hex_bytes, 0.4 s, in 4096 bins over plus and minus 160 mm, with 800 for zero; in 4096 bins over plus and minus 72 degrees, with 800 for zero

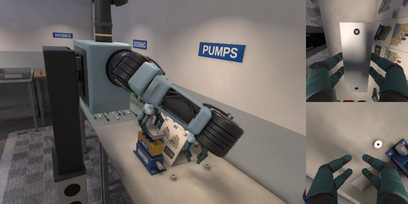R 212 498 713, -1 100 -1, -96 -1 28, 22, tips 18 -19 131, 19 19 131, -19 19 131, -19 -18 131. L 12 421 831, -1 100 1, 87 0 49, 49, tips 18 32 130, 19 -33 131, -19 -33 131, -19 32 131. Base. Camera 1410, 2 32 95, 100 -5 0

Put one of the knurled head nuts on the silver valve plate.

4E25B097E8087FC6F6CC08008008008008008008008008008008008008077FE8AD800800800B2B800800800800800800800800800800800800800800800
